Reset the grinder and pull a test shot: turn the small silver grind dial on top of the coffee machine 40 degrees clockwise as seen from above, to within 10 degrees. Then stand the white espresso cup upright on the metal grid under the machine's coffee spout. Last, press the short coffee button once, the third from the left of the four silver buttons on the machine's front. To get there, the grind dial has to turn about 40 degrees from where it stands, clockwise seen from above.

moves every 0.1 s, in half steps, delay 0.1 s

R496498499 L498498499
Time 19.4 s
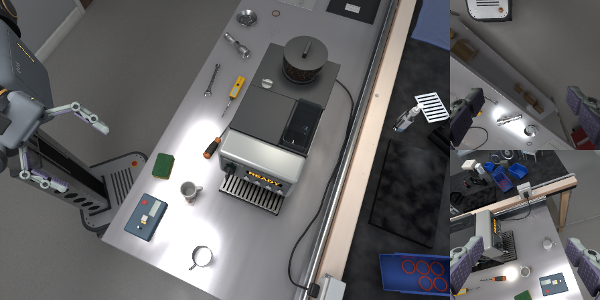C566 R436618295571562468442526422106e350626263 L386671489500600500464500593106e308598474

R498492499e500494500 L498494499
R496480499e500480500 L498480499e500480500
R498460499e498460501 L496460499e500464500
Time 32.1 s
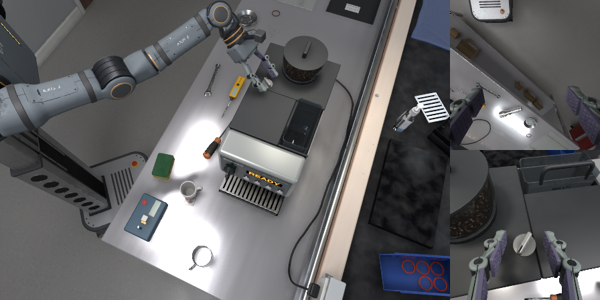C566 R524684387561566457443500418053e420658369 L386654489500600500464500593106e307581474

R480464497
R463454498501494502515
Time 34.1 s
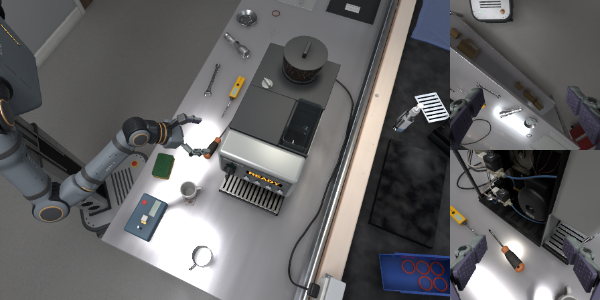C566 R472722353574561529533504406100e366703289 L386653488500600500464500593106e307581474

R443612414491452494500
R444608408493454494500
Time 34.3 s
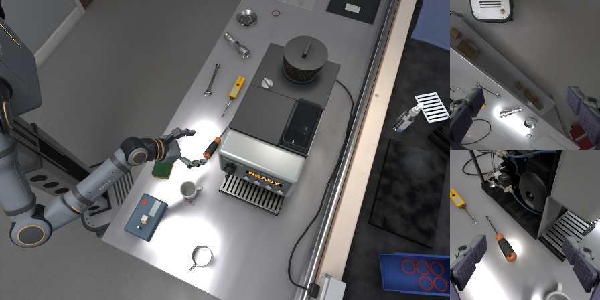C566 R468731347572560536544501410100e366690274 L386653488500600500464500593106e307581474

R446600402498456493500
R445592398500458492500
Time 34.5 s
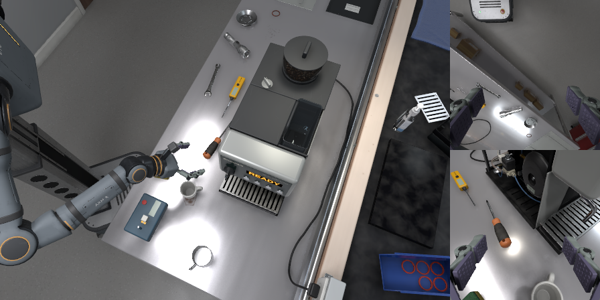C566 R464739340568559543554499416100e367678266 L386653488500600500464500593106e307581474

R440582392504460493500
R434574391506464493500
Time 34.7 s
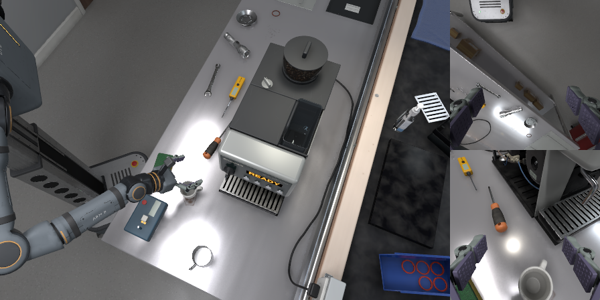C566 R461746332564557551563498422100e369670262 L386653488500600500464500593106e307581474

R430560392508466494500
R428548398510470494500
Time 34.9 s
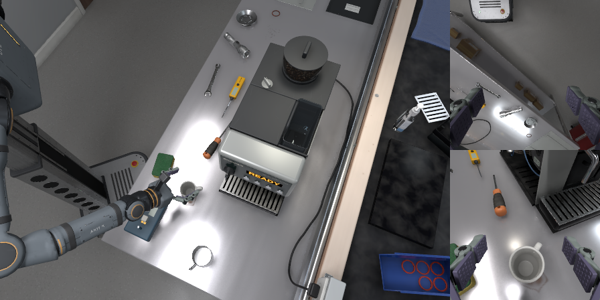C566 R456752324560555557570498428100e370665260 L386653488500600500464500593106e307581474

R438534417509476496500
R450522439507482496500
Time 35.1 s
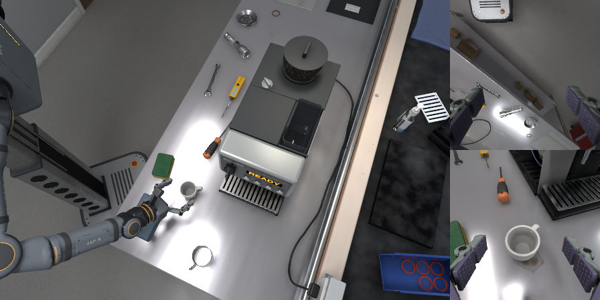C566 R451755316557553563575499434100e370663259 L386653488500600500464500593106e307581474

R468510464
hold
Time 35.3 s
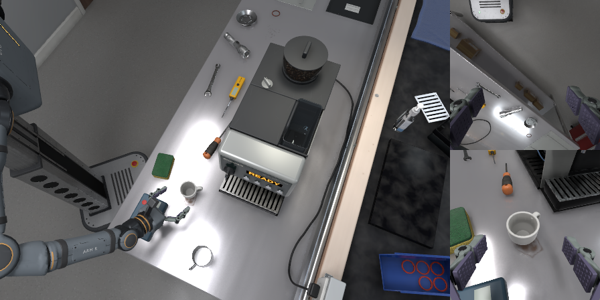C566 R448757312555551566577499436100e369663259 L386653488500600500464500593106e307581474

R493500496502498501500
hold
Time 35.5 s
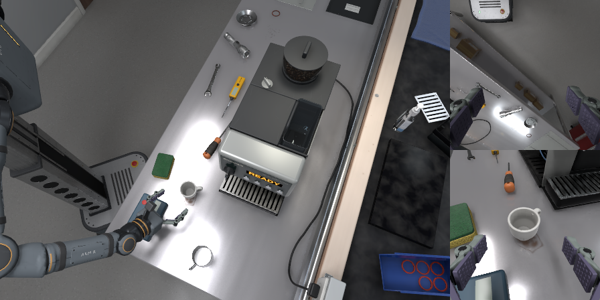C566 R447757312554551567578499437100e369663259 L386653488500600500464500593106e307581474

hold
hold
